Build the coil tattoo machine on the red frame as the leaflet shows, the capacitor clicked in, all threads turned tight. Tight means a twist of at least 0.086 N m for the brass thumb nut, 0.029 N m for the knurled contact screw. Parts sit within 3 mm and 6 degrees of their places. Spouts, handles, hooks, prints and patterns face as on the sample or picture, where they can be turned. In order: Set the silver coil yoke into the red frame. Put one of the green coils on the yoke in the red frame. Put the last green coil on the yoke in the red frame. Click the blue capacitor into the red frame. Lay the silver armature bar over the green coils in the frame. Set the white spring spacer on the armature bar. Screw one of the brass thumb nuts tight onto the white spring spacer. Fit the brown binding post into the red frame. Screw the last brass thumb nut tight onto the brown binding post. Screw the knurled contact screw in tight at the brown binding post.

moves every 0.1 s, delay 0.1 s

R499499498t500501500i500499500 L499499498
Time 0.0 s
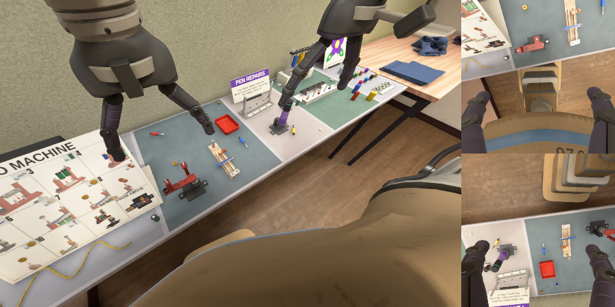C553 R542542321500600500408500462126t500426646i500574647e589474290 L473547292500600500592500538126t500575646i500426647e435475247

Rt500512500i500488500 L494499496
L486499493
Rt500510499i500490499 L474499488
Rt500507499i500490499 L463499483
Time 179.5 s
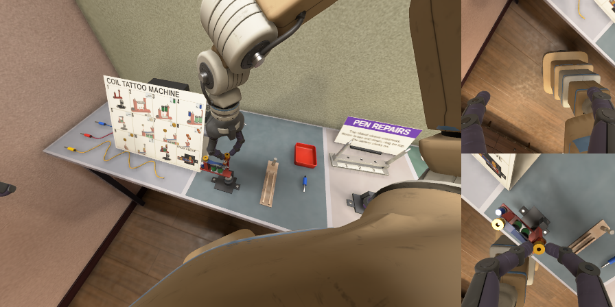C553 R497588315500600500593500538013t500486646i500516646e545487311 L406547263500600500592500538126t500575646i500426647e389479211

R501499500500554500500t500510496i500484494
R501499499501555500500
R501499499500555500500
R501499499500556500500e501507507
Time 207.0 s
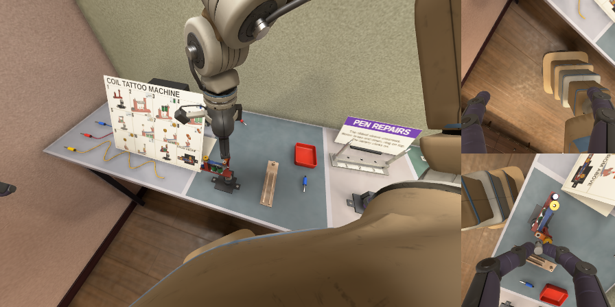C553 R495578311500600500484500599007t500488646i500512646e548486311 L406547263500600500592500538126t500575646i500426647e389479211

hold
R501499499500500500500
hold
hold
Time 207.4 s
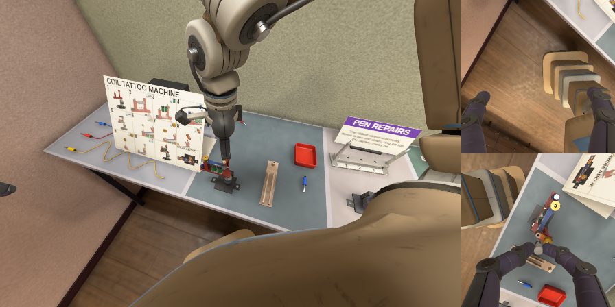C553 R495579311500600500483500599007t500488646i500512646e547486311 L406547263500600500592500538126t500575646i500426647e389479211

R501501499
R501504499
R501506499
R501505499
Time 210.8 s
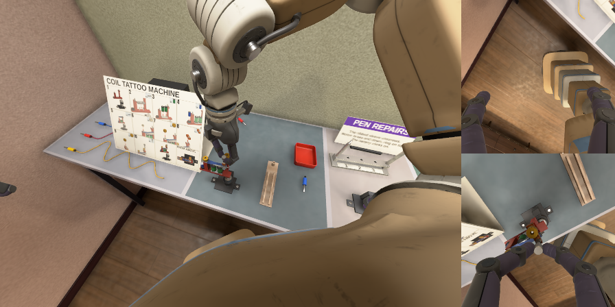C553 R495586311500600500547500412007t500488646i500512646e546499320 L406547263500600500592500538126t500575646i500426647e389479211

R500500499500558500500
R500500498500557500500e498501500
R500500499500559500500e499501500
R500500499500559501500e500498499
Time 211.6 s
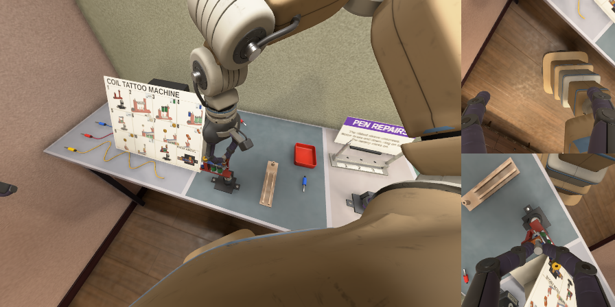C553 R495586311500600500410500457007t500488646i500512646e545498320 L406547263500600500592500538126t500575646i500426647e389479211

R501500499500559501500e500501500
R501500499500558501500
R500500499500558501500e500502501
R500500499500554500500e498499499
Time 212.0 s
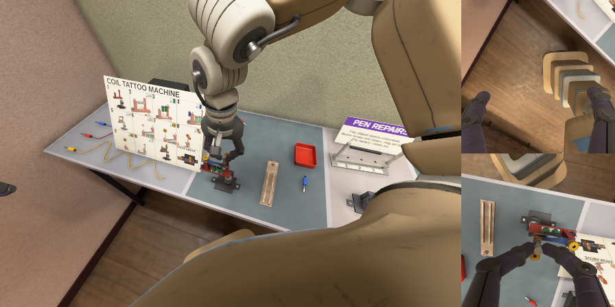C553 R495586311500600500407500536007t500488646i500512646e546499320 L406547263500600500592500538126t500575646i500426647e389479211

R501500499500536500500
hold
hold
hold
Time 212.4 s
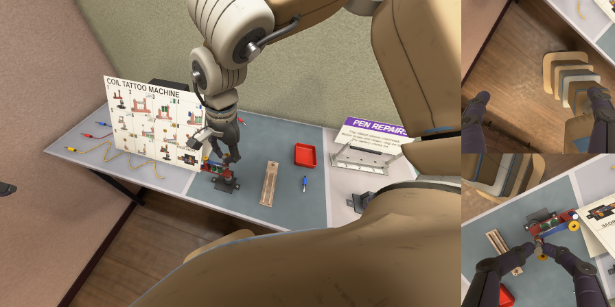C553 R495586311500600500429500571007t500488646i500512646e546498320 L406547263500600500592500538126t500575646i500426647e389479211

R501499499t500507498i500490497
R501497499500498500500t500499500i500499500
R501495499500495500500t500498500i500502500
R500494499500491500500t500496499i500504499
R495494497500477500500t500496499i500504499
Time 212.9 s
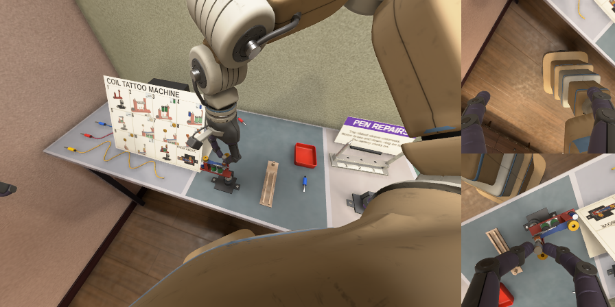C553 R495585311500600500426500567012t500485646i500514646e546497319 L406547263500600500592500538126t500575646i500426647e389479211

R490496495500462500500t500497500i500503500e489493492
R489498493500453500500e488493491
R491498492500451500500t500499500i500501500e490493491
R494499492500451501500i500501500e493494493
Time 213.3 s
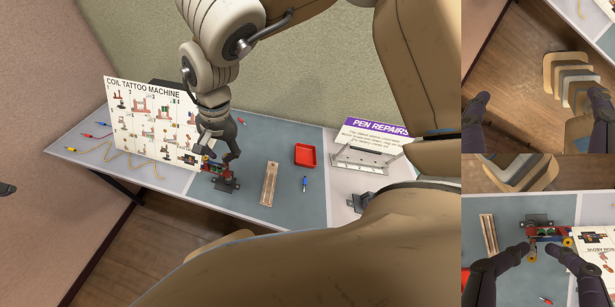C553 R491584309500600500402500521020t500480646i500517646e542495316 L406547263500600500592500538126t500575646i500426647e389479211

R496499493500451501500e495494493
R498499494500451500500e496494494
R500500495500451500500e497495494
R502499498500452500500e500494495
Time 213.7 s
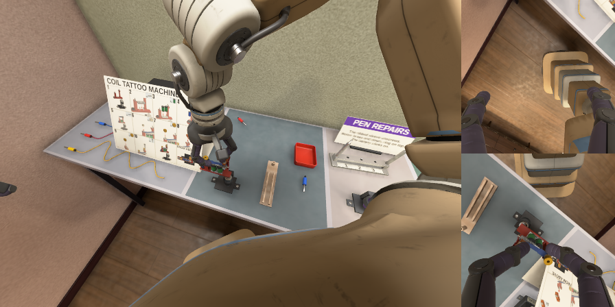C553 R489583306500600500412500453019t500482645i500518646e540492313 L406547263500600500592500538126t500575646i500426647e389479212

R504499498500452500500t500500501
R506499499500452500500
R508499500500450500500t500499501
R509499502500451500500e506493497
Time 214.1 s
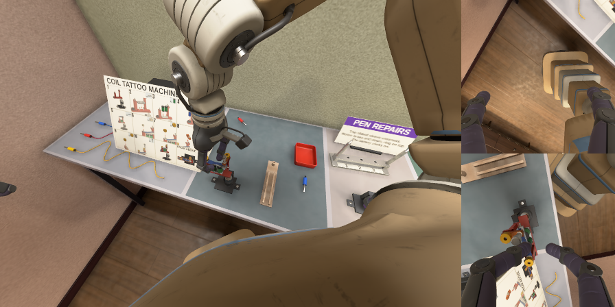C553 R490583305500600500462500408017t500484645i500518646e541489312 L406547263500600500592500538126t500575646i500426647e389479211

R510499505500452500500t500497501e507492496
R512499506500451500500e508493497
R513500506500451500500e509494498
R514500507500451500500t500497500e509494498
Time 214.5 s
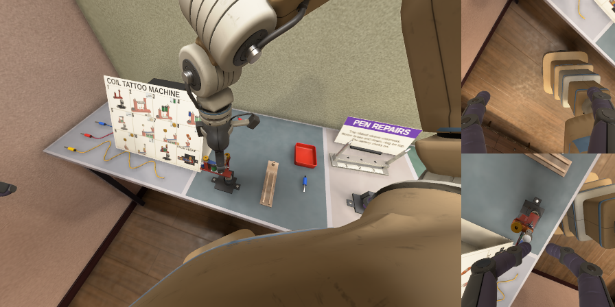C553 R494583307500600500529500404019t500482646i500518646e545486310 L406547263500600500592500538126t500575646i500426647e389479211

R514500508500452500500
R513500508500452500500t500499500
R511499507500451500500
R510499507500452500500t500502500
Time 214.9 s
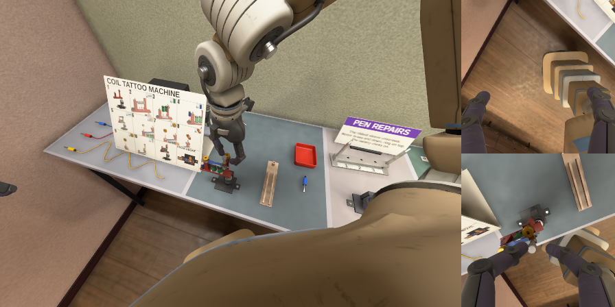C553 R498584311500600500583500444023t500478646i500518646e548484309 L406547263500600500592500538126t500575646i500426647e389479211

R509499506500452500500e504495495
R508499505500451500500t500504499e502494494
R507499504500450500500t500505499e500495495
R505500502500451500500e500501502
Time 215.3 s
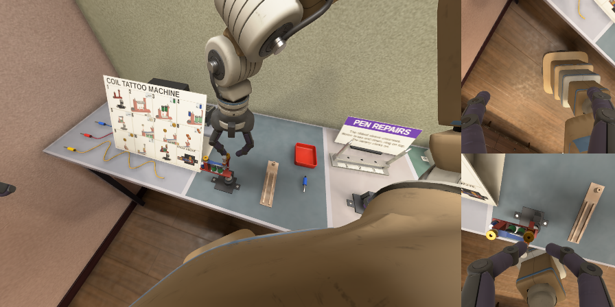C553 R501583314500600500600500509023t500478647i500518646e550482307 L406547263500600500592500538126t500575646i500426647e389479211

R502500499500450500500t500504499e499504504
R500500497500450500500
R496499499500451500500
R494499500500451500500t500499500e492502499
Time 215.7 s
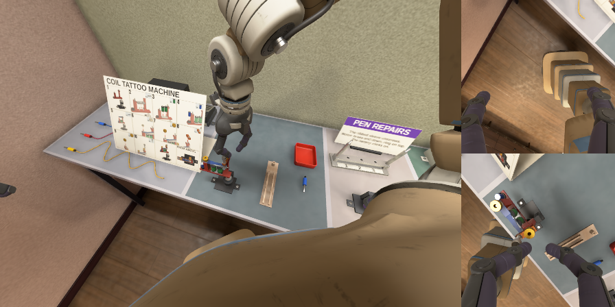C553 R501584315500600500570500571017t500484645i500518646e549482308 L406547263500600500592500538126t500575646i500426647e389479211

R493499498500451500500t500497501e492503500
R492499496500451500500t500495501
R491499494500451501500
R490500490500452501500t500494502
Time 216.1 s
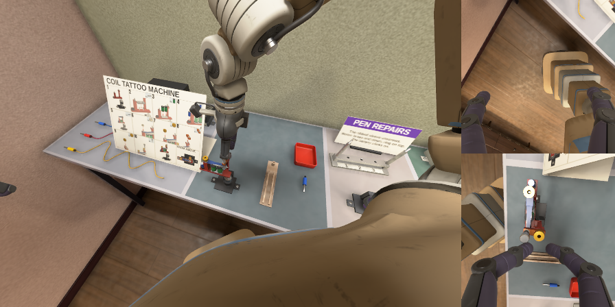C553 R498583314501600500509500600017t500484644i500518646e546482306 L406547263500600500592500538126t500575646i500426647e389479211

R491500488500455500500t500495502
R495502491500470500500
R499504496t500501500
Ri500501501
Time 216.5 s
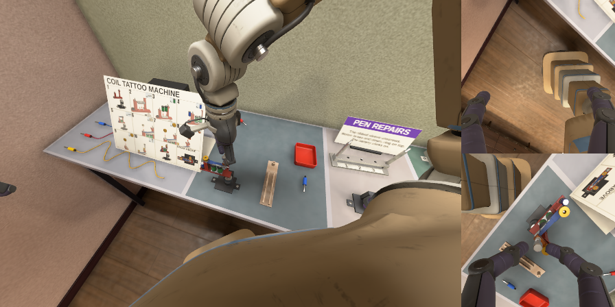C553 R495584311500600500458500591022t500479646i500518646e543482305 L406547263500600500592500538126t500575646i500426647e389479211

hold
hold
hold
R501499500
Rt500505500i500494500
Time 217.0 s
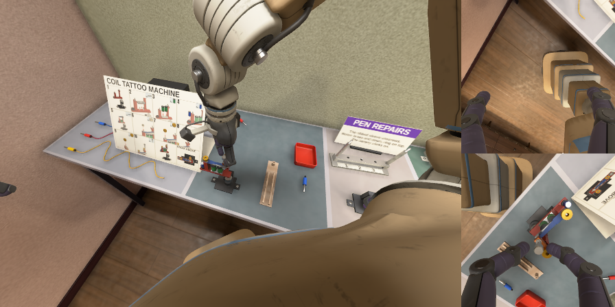C553 R495585311500600500458500591022t500481646i500519647e543482305 L406547263500600500592500538126t500575646i500426647e389479211

hold
Rt500505500i500494500
R502499499501501500500t500505500i500494500
R502499499501502500500t500501500i500494500
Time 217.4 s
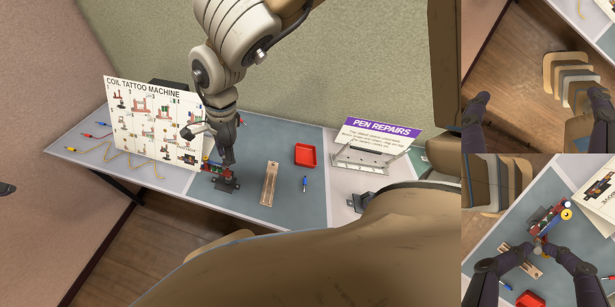C553 R495585311500600500459500591010t500486646i500513647e543482305 L406547263500600500592500538126t500575646i500426647e389479211

R502499499500503500500t500503499i500495498
R501499500500507500500t500506497i500491495
R502499500500525500500t500509496i500486493
R502499499500543500500i500487494e501504505
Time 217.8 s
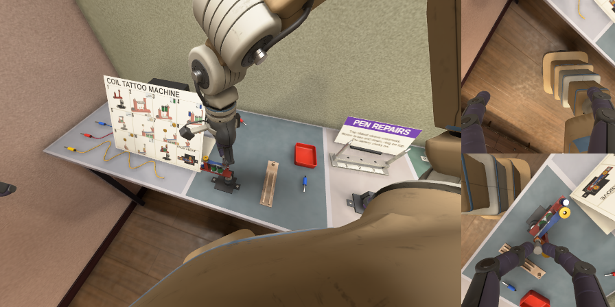C553 R495585311500600500473500596008t500487646i500512647e543483305 L406547263500600500592500538126t500575646i500426647e389479211

R501499499500553501500t500509496i500487494
R501499499500555500500
R502498499500555500500
R502498499500556500500
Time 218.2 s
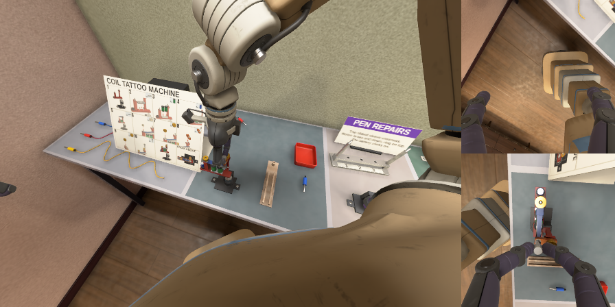C553 R495585311500600500547500588008t500487646i500512647e544485308 L406547263500600500592500538126t500575646i500426647e389479211

R501499499500555500500e501505506
R501499499500554500500
R501498498500556500500
R501498498501556500500
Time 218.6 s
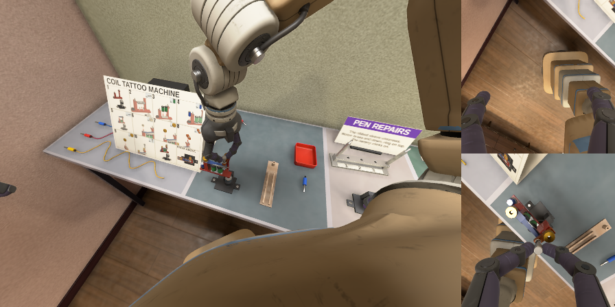C553 R495585311500600500596500529008t500487646i500512647e545487311 L406547263500600500592500538126t500575646i500426647e389479211

R501499499500554500500
R501499498500555500500e501506505
R501498498500555500500
R500498498501555500500
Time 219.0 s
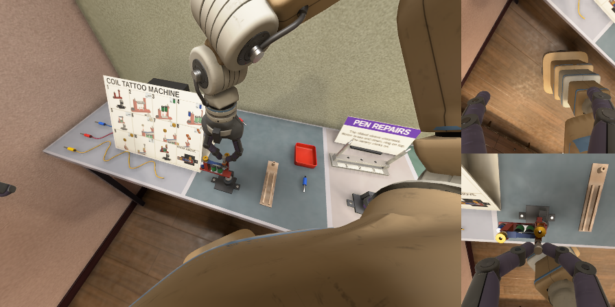C553 R495585311500600500589500455008t500487646i500512646e545490313 L406547263500600500592500538126t500575646i500426647e389479211

R500499499500556500500
R500498499500555501500
R500498499500554501500e500505505
R500499499500556500500
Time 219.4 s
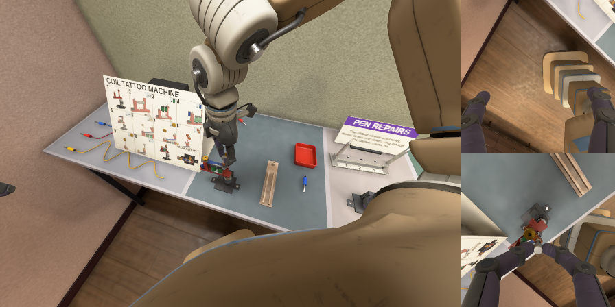C553 R495585311500600500531500405008t500487646i500512646e546493316 L406547263500600500592500538126t500575646i500426647e389479211

R500499499500555500500
R500498499500554500500
R500498499500555500500e500506503
R500499499500555500500
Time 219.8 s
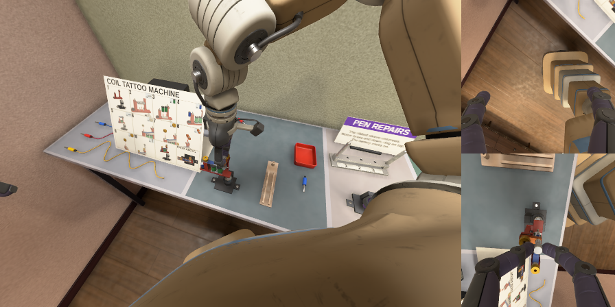C553 R495586311500600500455500411008t500487646i500512646e546496318 L406547263500600500592500538126t500575646i500426647e389479211

R500498499500556500500
R500498500500552500500
R500499500500533500500
hold
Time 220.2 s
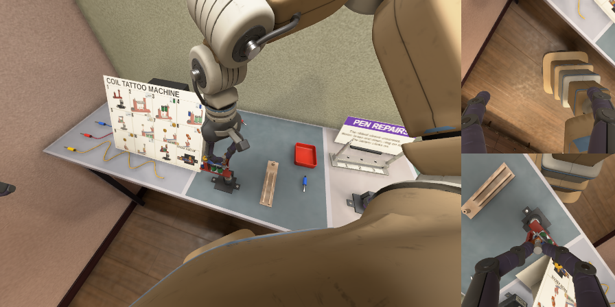C553 R495585311500600499409500458008t500487646i500512646e546498320 L406547263500600500592500538126t500575646i500426647e389479211

hold
R501498500501500501500
hold
hold
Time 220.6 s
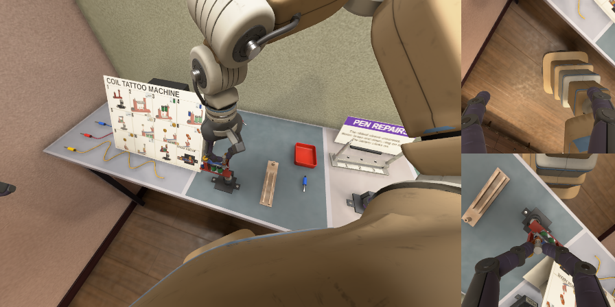C553 R495585311500600500408500460008t500487646i500512646e546498320 L406547263500600500592500538126t500575646i500426647e389479211

R501498500500520500500t500510496i500484493e499500500
R501498500500542500500t500515493i500477489e499495497
R501499500500553500500t500516493i500476488
R501498500500554500500e499501500
